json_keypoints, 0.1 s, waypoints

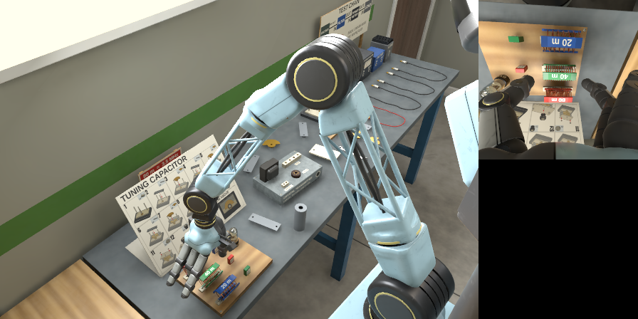R 560 156 106, -1 3 -100, -9 100 3, 91, tips 0 -58 176, 30 124 158, 0 56 178, -30 124 158. Base. Camera -56 589 1095, 57 -53 -63, -70 -72 -3
{"arm": {"points": [560.7, 151.9, 226.2, 564.7, 100.4, 104.5, 554.9, 210.9, 108.0], "thumb": [0.0, -58.2, 176.0], "index": [30.3, 123.6, 158.0], "middle": [0.0, 56.1, 178.3], "ring": [-30.3, 123.6, 158.0]}, "base": [0.0, 0.0, 0.000]}

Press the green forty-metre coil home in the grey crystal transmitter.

{"arm": {"points": [559.6, 154.2, 210.5, 563.6, 105.2, 88.8, 555.0, 211.2, 92.3], "thumb": [0.0, -56.7, 176.0], "index": [30.3, 125.3, 157.0], "middle": [0.0, 52.2, 178.3], "ring": [-30.3, 125.3, 157.0]}, "base": [0.1, 0.0, 0.000]}
